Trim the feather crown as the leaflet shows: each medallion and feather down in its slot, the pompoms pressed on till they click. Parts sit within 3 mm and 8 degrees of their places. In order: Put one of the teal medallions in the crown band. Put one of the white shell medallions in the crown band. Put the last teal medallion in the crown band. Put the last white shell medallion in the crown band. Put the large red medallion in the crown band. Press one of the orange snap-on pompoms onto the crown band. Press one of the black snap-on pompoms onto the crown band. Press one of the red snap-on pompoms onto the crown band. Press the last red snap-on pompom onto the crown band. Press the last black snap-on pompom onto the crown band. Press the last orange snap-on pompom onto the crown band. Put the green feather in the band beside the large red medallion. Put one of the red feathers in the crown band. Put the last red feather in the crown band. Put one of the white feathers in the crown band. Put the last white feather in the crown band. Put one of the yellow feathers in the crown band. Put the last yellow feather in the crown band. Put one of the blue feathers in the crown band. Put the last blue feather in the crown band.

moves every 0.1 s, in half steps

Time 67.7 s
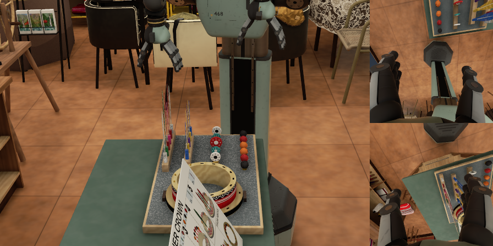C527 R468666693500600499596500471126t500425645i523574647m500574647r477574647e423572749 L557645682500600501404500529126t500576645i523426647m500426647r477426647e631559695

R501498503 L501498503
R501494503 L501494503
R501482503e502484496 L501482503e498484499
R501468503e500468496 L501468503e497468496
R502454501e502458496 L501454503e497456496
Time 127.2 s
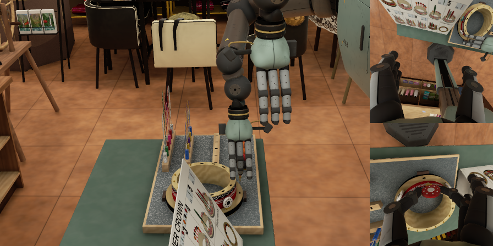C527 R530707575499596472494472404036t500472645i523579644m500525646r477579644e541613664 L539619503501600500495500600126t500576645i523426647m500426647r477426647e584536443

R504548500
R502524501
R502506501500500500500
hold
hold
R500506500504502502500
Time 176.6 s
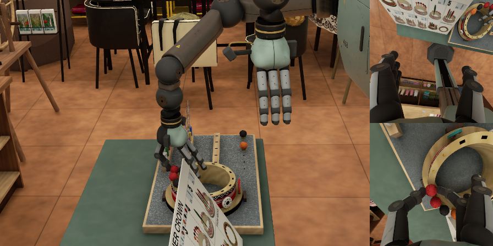C527 R482708584499600501596501471018t500481644i523585642m500517646r477578645e526603632 L539619502501600500495500600126t500576645i523426647m500426647r477426647e584537443

hold
R502508501
R502512501
R502516501
R504522502
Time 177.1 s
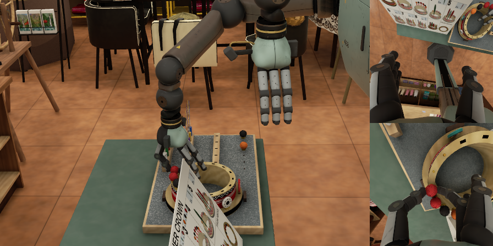C527 R481709584499600501596501471018t500482644i523585642m500517646r477578645e526604632 L539618502501600500495500600126t500576645i523426647m500426647r477426647e584537443

hold
hold
R502512501
R502504501
R502498501
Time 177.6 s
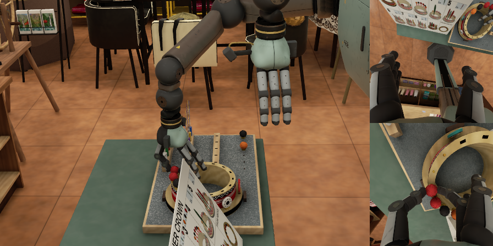C527 R481709584500600501596501471018t500482644i523585642m500517646r477578645e526604632 L539619502501600500495500600126t500576645i523426647m500426647r477426647e584537443

R504494502
R502492501
hold
R502494501499500502500
hold
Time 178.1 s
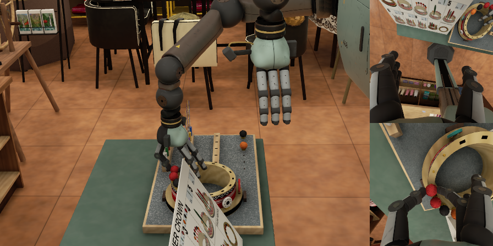C527 R482708584499600500596501471018t500481644i523585642m500517646r477578645e526603632 L539619502501600500495500600126t500576645i523426647m500426647r477426647e585537443

hold
R502500501t500519492m500471486
R502502501t500506498m500489497
R502502501t500499500m500500501
Rm500501500
hold
Rt500500499m500500499
Rt500497500m500502500
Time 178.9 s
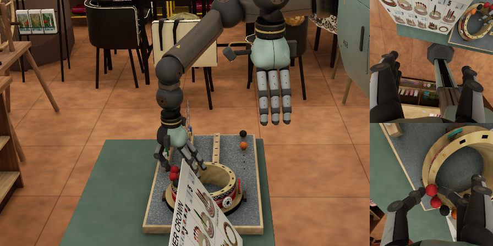C527 R481708584499600500596501471023t500479644i523585642m500520647r477578645e527604632 L539619502501600500495500600126t500576645i523426647m500426647r477426647e584537443

Rt500493500i500506496m500507500r500508496
Rt500492501i500509494m500508500r500514492
R504500502t500495501i500513491m500505500r500514492e497496492
Rr500513491
Ri500508494r500511492
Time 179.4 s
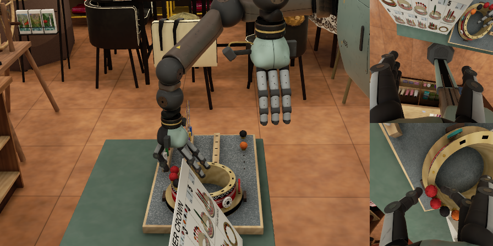C527 R482709584499600501596501471037t500472645i523597634m500527646r477593637e526603632 L539619502501600500495500600126t500576645i523426647m500426647r477426647e584537443

Ri500505495r500508493
Rr500506495
R502486501t500496500i500504496m500503500
R504466502t500493500i500502498m500507500
R510458507
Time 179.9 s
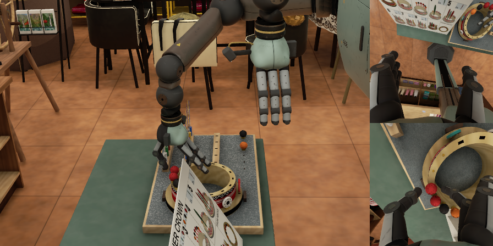C527 R482706584499600500596501471042t500469645i523598633m500529646r477603629e526601633 L539619502501600500495500600126t500576645i523426647m500426647r477426647e584537443

R523464517500498500500
R543476529500496500500i500505496
R565486545500496500500
R581496556501496498500i500506494
R588498560501494498500i500503497
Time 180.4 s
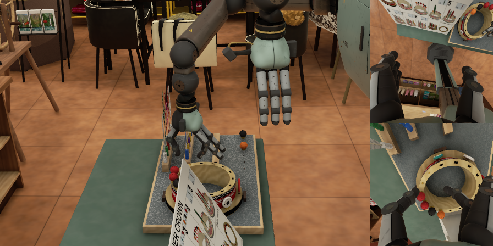C527 R493700591499600500597501474050t500465645i523600631m500533646r477603629e531597649 L539619502501600500495500600126t500576645i523426647m500426647r477426647e584537443

R589500562498494499500i500503497
R584502564498494499500e540494575
R579506569501494498500
R573508572501494498500
R569512579501494498500
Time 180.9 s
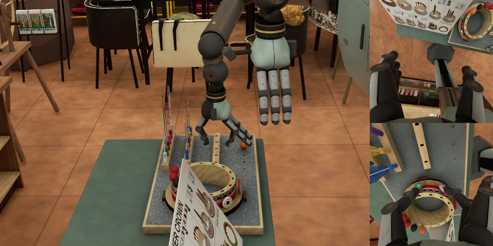C527 R517701611499600500598501480050t500465645i523601631m500533646r477603629e543597671 L539619503501600500495500600126t500576645i523426647m500426647r477426647e584536443

R563514587500494500500
R557516590500494500500
R548518593498494499500
R541522594499494497500
R535524597500494500500
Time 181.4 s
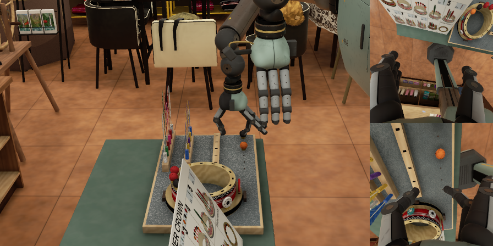C527 R531706636500600500599500485050t500465645i523601631m500533646r477603629e564598691 L539618503501600500495500600126t500576645i523426647m500426647r477426647e584536443

R536524600500494500500
R536524600500496500500
R532524598500496500500
R531522591500494500500
R526524572
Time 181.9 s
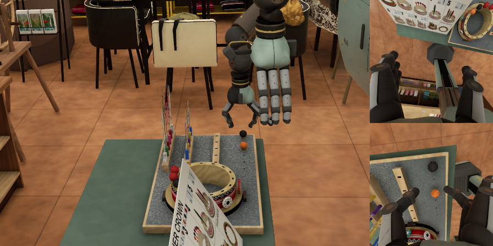C527 R540713663500600500600500491050t500465645i523601631m500533646r477603629e586598701 L539618503501600500495500600126t500576645i523426647m500426647r477426647e584536443

R518528548502496501500
R510522523
hold
R502500501
hold
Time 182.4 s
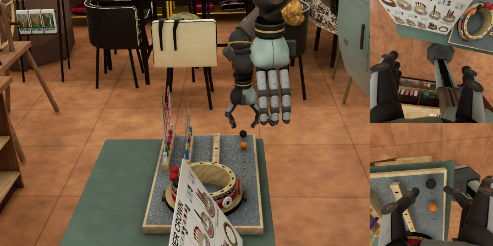C527 R542718670500600500600500492050t500465645i523601631m500533646r477603629e589599702 L539619503501600500495500600126t500576645i523426647m500426647r477426647e584536443

hold
hold
R501496498
R498496495
hold
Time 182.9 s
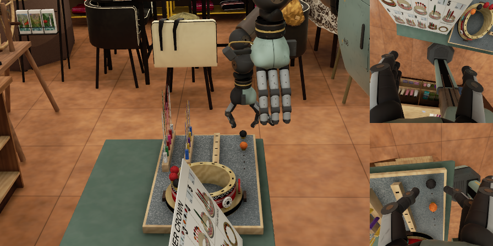C527 R542717670500600500600500492050t500465645i523601631m500533646r477603629e589599702 L539619503501600500495500600126t500576645i523426647m500426647r477426647e584536443

hold
hold
R502512496t500503500i500502498m500497500
R501524498t500507500m500494500
R501530498t500510500m500490500
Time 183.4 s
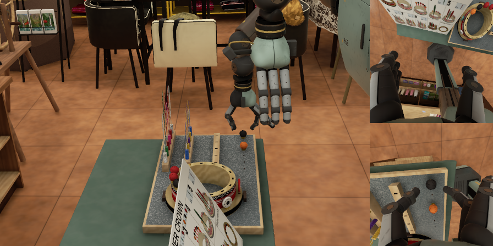C527 R542719669500600501600500492048t500466645i523600631m500532646r477603629e587600701 L539619503501600500495500600126t500576645i523426647m500426647r477426647e584536443

R501528498t500512500m500489500
R503520499t500512500m500488500
R504510497t500506500m500495500
Rt500508498i500502499m500489497r500499501
Rt500516494i500499501m500477490r500496503
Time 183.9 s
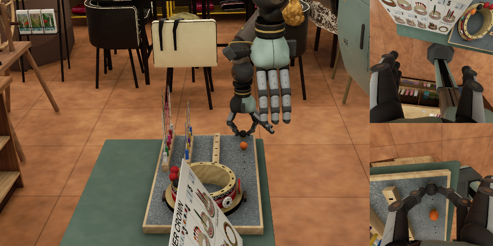C527 R541725669500600500600500492022t500480645i523600632m500519646r477603629e585601701 L539619503501600500495500600126t500576645i523426647m500426647r477426647e584536443

Rt500522490i500495504m500468484r500493506
Rt500522490i500494505m500469484r500494505
Rt500522490i500494505m500468484r500494505
Rt500516493i500494505m500476489r500494505
R503496499t500511496i500493505m500483494r500493505
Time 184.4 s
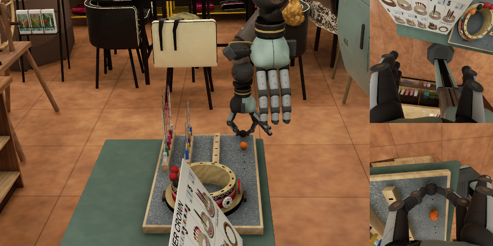C527 R541725669500600500600500492018t500482644i523593637m500517646r477594637e585601701 L539619503501600500495500600126t500576645i523426647m500426647r477426647e584536443

R502480496500502500500i500495503
R498464490500504500500
R492458469500508500500i500498501r500497502
R486460445500512500500i500496502
R477460423500514500500
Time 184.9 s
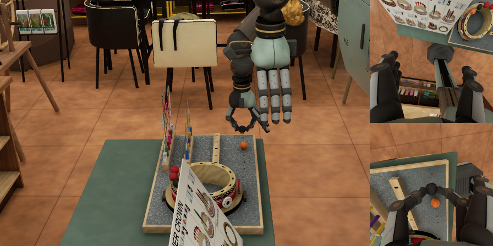C527 R540718665500600500599500488018t500481644i523588640m500518646r477588640e584600701 L539618503501600500495500600126t500576645i523426647m500426647r477426647e584536443

R471462408500516500500i500495502m500482493e431498473
R470464403501518498500i500496502e418494466
R470464403501518498500t500514495i500495502m500478491e416496458
R472464402500518500500t500516493i500495502m500475488e419496453
R470466406500518500500t500519492m500471486
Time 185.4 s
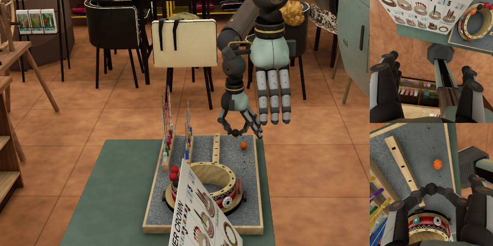C527 R532709640500600500596500472018t500482644i523580644m500517646r477587641e565599691 L539619503501600500495500600126t500576645i523426647m500426647r477426647e584536443

R468468411500518500500t500521491m500468484
R463472420500516500500t500523489m500465481
R460476425500516500500t500521491m500469484
R453478426500516500500t500515494i500498501m500477489
R448482432500514500500t500510497m500484494r500499500
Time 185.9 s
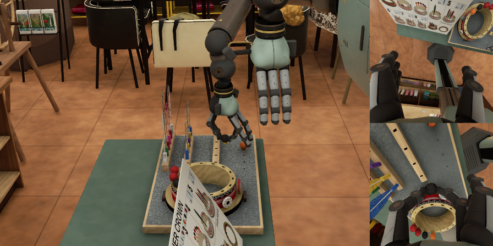C527 R522701617500600500590500457017t500482644i523578645m500517646r477587641e547598676 L539619503501600500495500600126t500576645i523426647m500426647r477426647e584537443

R444486439500514500500i500499501
R437488444500514500500r500499500e453494435
R426492448499516502500t500511496i500501500r500497502e455494431
R418494450499516502500m500484494r500495502
R417498452500516500500
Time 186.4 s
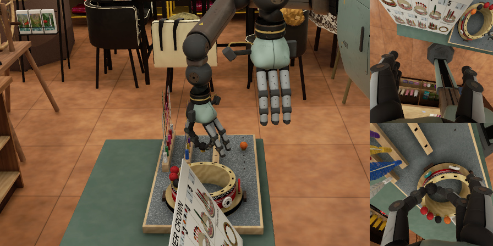C527 R501699600500600500582500443018t500481645i523577646m500517646r477583643e534598658 L539619503501600500495500600126t500576645i523426647m500426647r477426647e584537443

R423502457500516500500e465498421
R439506466499514502500t500512496m500483493r500497501e471492431
R459512479500510504500t500514494m500479491e482500452
R482520491t500516493m500476489e492510473
R496514500t500515494m500478490r500498501
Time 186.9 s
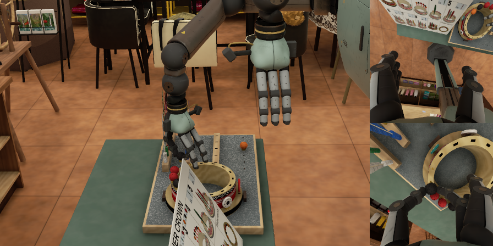C527 R486702592500600500576500435018t500482644i523578646m500517646r477578645e528598643 L539619502501600500495500600126t500576645i523426647m500426647r477426647e584537443

Rt500510497i500499500m500485494
R502500501m500484494
hold
Ri500501500
hold
R504498502
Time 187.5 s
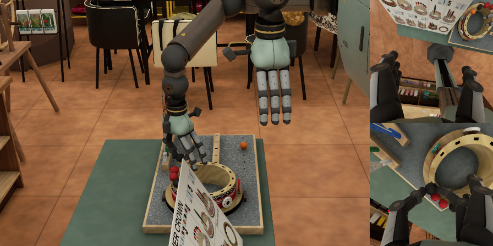C527 R486703592499600500576501435018t500481645i523578645m500517646r477577645e528598643 L539619502501600500495500600126t500576645i523426647m500426647r477426647e584537443

R504498505
R503498504500502500500
hold
Rt500510496m500485494r500501500
hold
R501502498
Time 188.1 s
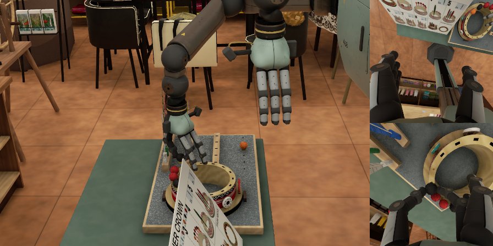C527 R486703592499600500576500434018t500481645i523578646m500517646r477578645e528598643 L539619502501600500495500600126t500576645i523426647m500426647r477426647e584537443

R498510495
R498514495
R499514497
R500510500
R504508502
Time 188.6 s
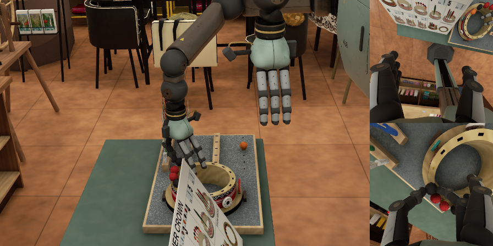C527 R485706591500600500576500434018t500481645i523578646m500517646r477578645e528600641 L539619502501600500495500600126t500576645i523426647m500426647r477426647e584537443

R504508502
R504508502
R502506501
R502504501
R502504501
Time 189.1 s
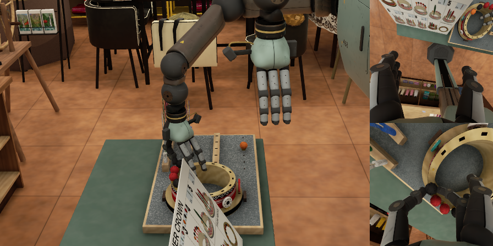C527 R485708591500600500576500434018t500481645i523578646m500517646r477578645e528601640 L539619503501600500495500600126t500576645i523426647m500426647r477426647e584537443

Rt500513495i500500499m500480492
Rt500516494m500477490
Rt500518492m500473487
Rt500520491m500470485
R503506499t500523489m500465481
R503512499t500523489
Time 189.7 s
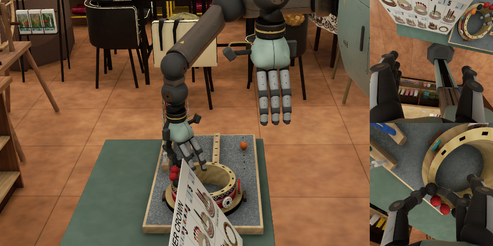C527 R485708591499600500575501434017t500482644i523577645m500517646r477578645e528602640 L539619502501600500495500600126t500576645i523426647m500426647r477426647e584537443

R502516501m500465480
R502520501t500523489
R504520502
R504520502
R504516502
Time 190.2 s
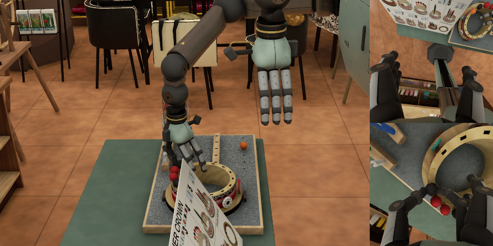C527 R485709591499600500575501434016t500483643i523578645m500517645r477578645e528602640 L539619502501600500495500600126t500576645i523426647m500426647r477426647e584537443

R504508502
R504502502
R504496502
R503492499
hold
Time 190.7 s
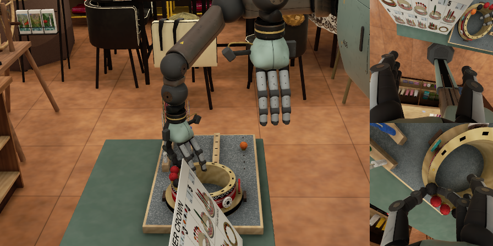C527 R485708591500600500576500434016t500483644i523578645m500517645r477578645e528602640 L539619502501600500495500600126t500576645i523426647m500426647r477426647e584537443

R503494499t500521490i500500501m500468484r500499500
Rt500524489m500465481
Rt500519492i500499501m500472487r500499500
Rt500513495i500497501m500480492r500498501
Rt500508497i500499500m500488496
R502502501t500503499i500501500m500495499r500499500
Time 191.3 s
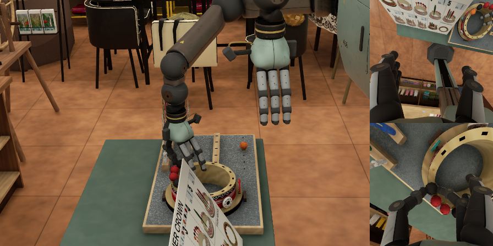C527 R485708591500600500576500434018t500482644i523576646m500517646r477576646e528602640 L539619502501600500495500600126t500576645i523426647m500426647r477426647e584537443

R502504501t500500499m500499500r500501499
Rm500500499
Rt500500499
Rt500499500m500500499r500501500
Rt500498500m500502500
Rt500493501i500508495m500507501r500508496
Rt500491501i500516490m500509501r500516491
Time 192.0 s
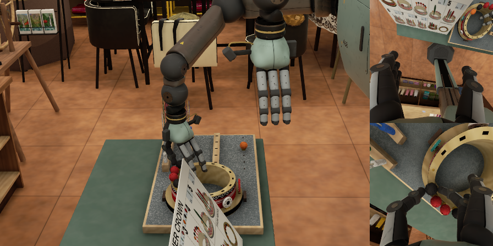C527 R485709591500600500576500434028t500477644i523582644m500523646r477581643e528602640 L539619502501600500495500600126t500576645i523426647m500426647r477426647e584537443

Rt500493501i500517490m500506501r500517491
R502496501t500498500i500515490m500501500r500515490
R504478502t500496500i500510492m500503500r500510492
R505460503500498500500t500493500m500506500r500507494
R515458510500494500500t500493500m500507500r500505496
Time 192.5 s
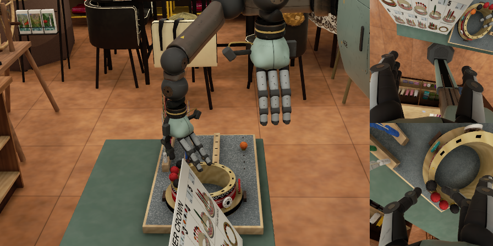C527 R486703591499600500576501435043t500469645i523597634m500530646r477601631e528600642 L539619502501600500495500600126t500576645i523426647m500426647r477426647e584537443

R534470518500490500500i500507494
R556482531500486500500t500497500
R577492543501482498500i500504496e526488563
R587496550501480498500e532486569
R589500553500478500500e535492570
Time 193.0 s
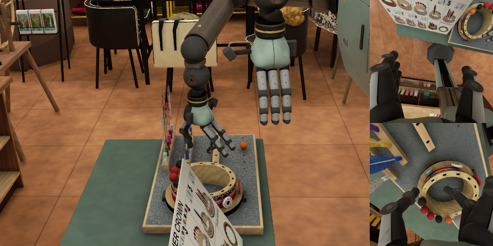C527 R504700601499600500585501448050t500465645i523602630m500533646r477602629e534595657 L539619503501600500495500600126t500576645i523426647m500426647r477426647e584536443

R591506559500478500500i500501499e540498570
R587508561501478498500
R576510562499480497500
R567516566498480499500
R559520569500480500500
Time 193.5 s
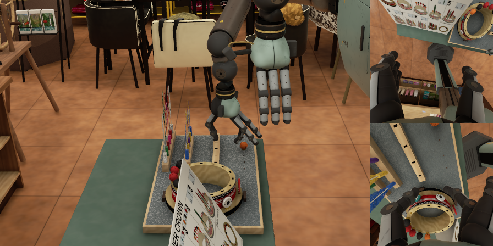C527 R524703619499600500594501466050t500465645i523603629m500533646r477602629e547595676 L539619503501600500495500600126t500576645i523426647m500426647r477426647e584537443

R555524576501480498500
R550530582500480500500
R549534589500478500500
R544534588500478500500e573504550
R538534579500480500500
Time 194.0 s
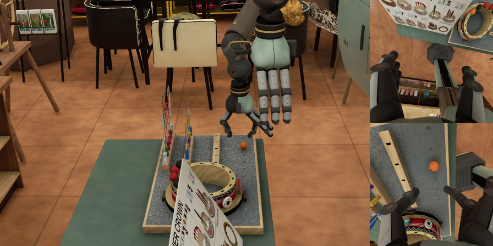C527 R536711639500600500599500484050t500465645i523603629m500533646r477602629e566598692 L539618503501600500495500600126t500576645i523426647m500426647r477426647e584536443

R527534557500484500500
R517530532500490500500e529522513
R507518513e514516507
R505506503500498500500
R501496498
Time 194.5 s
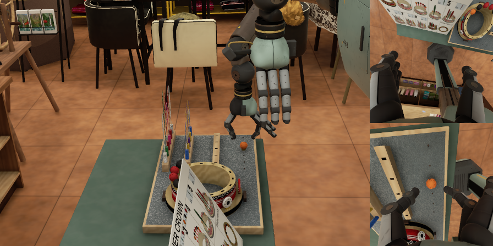C527 R540718648500600500600500492050t500465645i523603629m500533646r477602629e574601696 L539619503501600500495500600126t500576645i523426647m500426647r477426647e584537443

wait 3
R501498498
hold
hold
R501498498
hold
hold
R503514499t500503500m500497500
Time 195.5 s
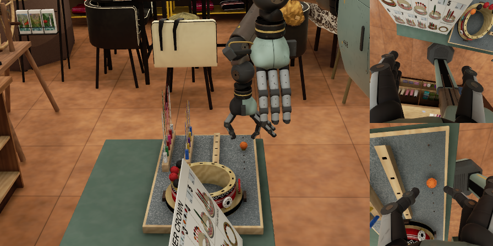C527 R540717648500600500600500492050t500465645i523603629m500533646r477602629e574601696 L539619503501600500495500600126t500576645i523426647m500426647r477426647e584537443

R503528499t500507500m500494500
R503532499t500510500m500490500
R501530498t500512500m500489500
R502520496t500512500m500489500
R503510499t500506500m500495500
